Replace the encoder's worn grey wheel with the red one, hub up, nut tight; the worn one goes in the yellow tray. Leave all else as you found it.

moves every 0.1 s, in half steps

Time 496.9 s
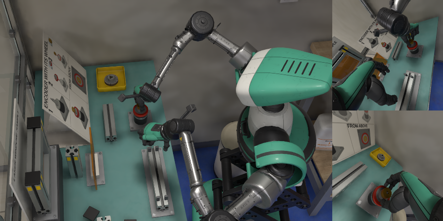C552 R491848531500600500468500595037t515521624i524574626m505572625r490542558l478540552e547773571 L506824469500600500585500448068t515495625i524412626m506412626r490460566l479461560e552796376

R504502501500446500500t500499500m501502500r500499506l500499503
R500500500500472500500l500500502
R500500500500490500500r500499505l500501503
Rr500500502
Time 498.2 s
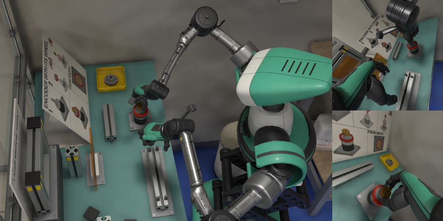C552 R491848531500600500451500587023t514528624i524568625m506566624r490540565l478539559e550773576 L506824469500600500585500448068t515495625i524412626m506412626r490460566l479461560e552796376

R500498500500532500500t508552467i496471488m499474486r500500497
R500498500500534500500r500500497l501501497
R500498500500534500500t510548471m501476488r500500497
R498498499500534500500t509543477i502474490m501481491r500500497l500500498
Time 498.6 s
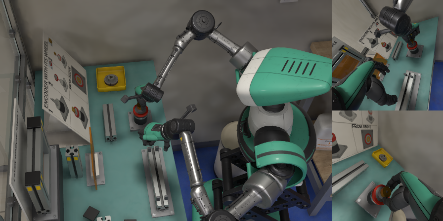C552 R492848531500600500470500595020t512530623i518568625m503562624r490540562l479540555e547774571 L506824469500600500585500448068t515495625i524412626m506412626r490460566l479461560e552796376

R499498502500534500500t509541479i503476492m502483493r500500497l500500498
R500498500500534500500t508536483i501479493m503487494l500501498
R496498499500534500500t506529488i498484495m500490495r500501497l500501498
R496498499500534500500t506521493i497488497m500493497l500501498e489502478
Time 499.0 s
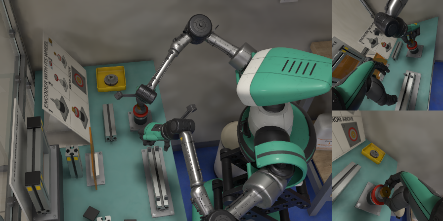C552 R492848531500600500498500600020t510530623i525567625m506564624r490541558l478541553e544776567 L506824469500600500585500448068t515495625i524412626m506412626r490460566l479461560e552796376

R497498501499534502500t508515496i498491498m499494498r500501497l500501498
R498498499499532502500t510516496i497490497r500501498
R498498499500524500500t512519494i497488497m500491497l500501499
R497498498500516500500t513524491i497486495m500490496r500502499
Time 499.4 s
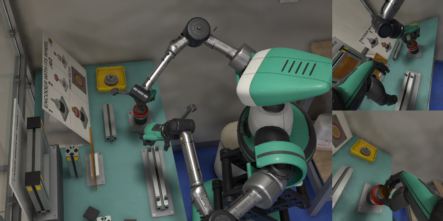C552 R492848531500600500517500598020t509530623i524567625m506562624r490542556l478542551e543777564 L507824469500600500585500448068t515495625i524412626m506412626r490460566l479461560e552796376

R496498499t513529488i497483494m500489495
Rt514531487i497481494m500489495
Rt514533486i497479493m500488495
hold
Rt510522492i498486496m499492497
R492498502499498502500t502505499i500497499m500498499
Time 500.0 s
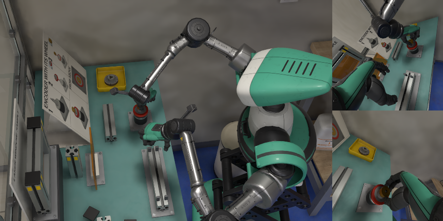C552 R492848530500600500519500598018t509531623i523568625m506561624r490543555l478542551e542777563 L507824469500600500585500448068t515495625i524412626m506412626r490460566l479461560e552796376

R492498502499492502500t500499500i500501500m500501500
R492498502499482502500t501499500i500501500m500502500
R493498500500468500500t501499500i500502500m500502500
R494500501500446500500t501498500i500502500m500502500e517484524
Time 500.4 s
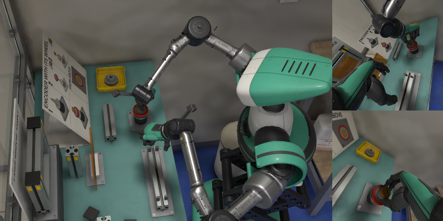C552 R491848531500600500502500600025t508528623i524570625m506566625r490543555l478542551e543776565 L506824469500600500585500448068t515495625i524412626m506412626r490460566l479461560e552796376

R497500501500428500500t503493500i500507500m501506500r500499502l500499501
R499498502500422500500t506491500i500506500m501508500r500498506l501497503
R500500500500428500500t506493501i500502500m501508500r500499504l500498504e531490546
R502500501500450500500t503498501i500498500m500503500r500497504l501499506
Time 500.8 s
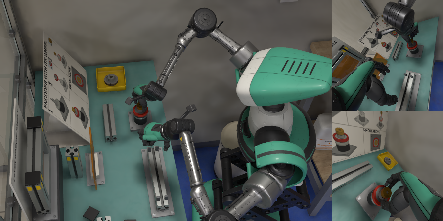C552 R491848531500600500451500587041t514519624i524575625m507574625r490541560l478540554e549773574 L506824469500600500585500448068t515495625i524412626m506412626r490460566l479461560e552796376

R501498498499472502500r500499505
Rl501500504
R500500500500498500500t501501500r500501503l500500502
Rr500500502
hold
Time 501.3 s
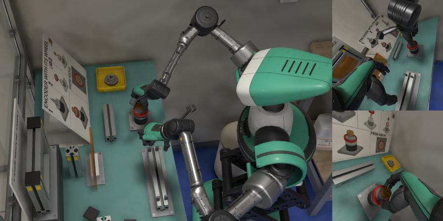C552 R491848531500600500445500583038t515520625i524573625m506574625r490540566l479540559e551773576 L506824469500600500585500448068t515495625i524412626m506412626r490460566l479461560e552796376

Rt500504500i500496500m500497500
R502500501t500510500i500490500m500491500
Rt500503499i500499500m500499500
Rt502520494i499491497m500491497r500500498l500500499
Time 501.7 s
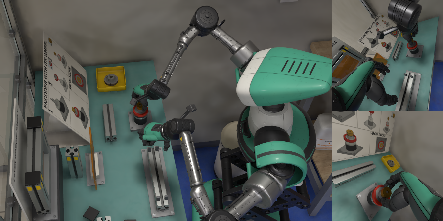C552 R491848531500600500445500583028t515526625i524568626m506568625r490540566l478540559e551773577 L506824469500600500585500448068t515495625i524412626m506412626r490460566l479461560e552796376

R502500501500504500500t504539483i497481493m499483493r500500497l500500498
R502498501500520500500t508553468i496471488m499474487l501500497
R499498502500534500500t507551468m499477488r500500497
R501498503500540500500t509551468i498469487m502477489r500500497l501501498
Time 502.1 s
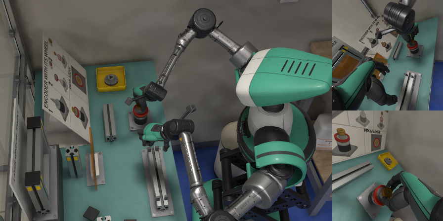C552 R491848530500600500458500591022t514529624i518568625m503564623r491540562l479540556e549774574 L506824469500600500585500448068t515495625i524412626m506412626r490460566l479461560e552796376

R505498503500542500500m504479489l500500498e484502474
R501498503500542500500t508550468i500470487m500478489r500500497l500500498
R499498502500542500500t507546474i494476491m502481491l500500498
R498498503500542500500t507539480i494479493m506492497r500501497l500501498
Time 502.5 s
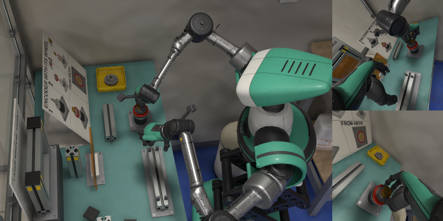C552 R491848530500600500487500599019t511531623i527567625m503563623r491540559l479540553e546775569 L506824469500600500585500448068t515495625i524412626m506412626r490460566l479461560e552796376

R501498503500542500500t509533485i496482494m505492497l500501498
R498498503500542500500t508528489i494483495m502491497r499501498l500501498e485508475
R496498502500542500500t508524491i496485495m501494498r499501499
R496498502500542500500t509522492i497487496m501495498l500501499
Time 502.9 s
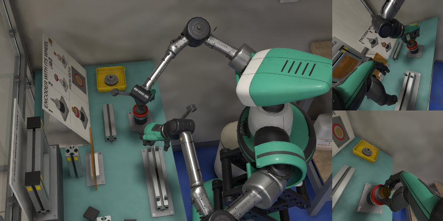C552 R492848531500600500516500599020t508530623i525567625m506564624r490541557l478541551e543777564 L506824469500600500585500448068t515495625i524412626m506412626r490460566l479461560e552796376

R497498501499540502500t511521493m500496498r500502499
R499498502499530502500t514523493i497486496m500493498e496496485
R497498501500518500500t515528489i496483494m499490496
R494496501500510500500t516532486i497481493m499489496
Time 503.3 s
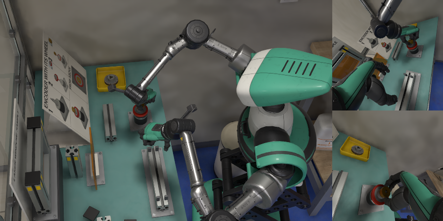C552 R492848530500600501534499594018t508532623i524567625m506562623r490543556l478542551e541777561 L507824469500600500585500448068t515495625i524412626m506412626r490460566l479461560e552796376

Rm500491496
Rt516530487i497480493m500493497
Rt517529487
R493496503499500502500t512520493i497487496m500496498
R493496503499498502500t503505499i500497499m500499500
R493496503499492502500t500499500i501500500m500501500
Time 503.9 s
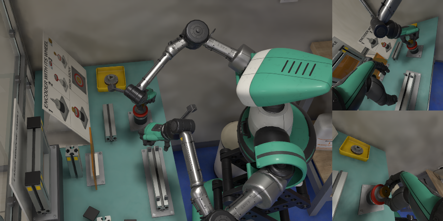C552 R492848530500600500533500594019t508531623i524568625m506562623r490543556l478542551e541777561 L506824469500600500585500448068t515495625i524412626m506412626r490460566l479461560e552796376

R493498503500484500500t500499500i501501500m500501500
R493498503500468500500t501499500i500502500m500502500
R496498502500436500500t501499500i500502500m500502500e519478525
R498500503499410502500t503492500i500506500m501506500r500499502l500499501
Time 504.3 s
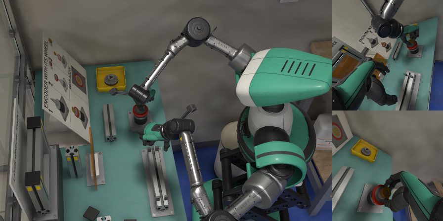C552 R491848531500600500508500600025t507528623i525570625m506566624r490543556l478542551e543775564 L506824469500600500585500448068t515495625i524412626m506412626r490460566l479461560e552796376

R501500503500400500500t507491501m501508501r500497503l501497503
R502500501500410500500t508492501i499502500m501509501r500498506l500499504e539484556
R500498500500440500500t505497501m500503501r500499504l500499503
R501498498500470500500t501500500l500501504
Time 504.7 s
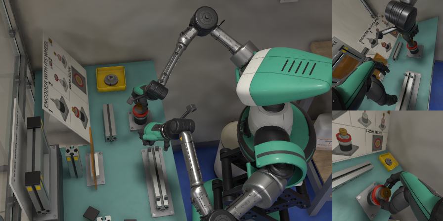C552 R491848531500600500452500587040t514519624i524574625m507575625r490540561l478540554e551771575 L506824469500600500585500448068t515495625i524412626m506412626r490460566l479461560e552796376

R501500498500488500500t500502500r500500502l501499504
Rr500500502l501499504
Rr500500502
Rr500500502
Rt500503500i500496500m500497500r500500502
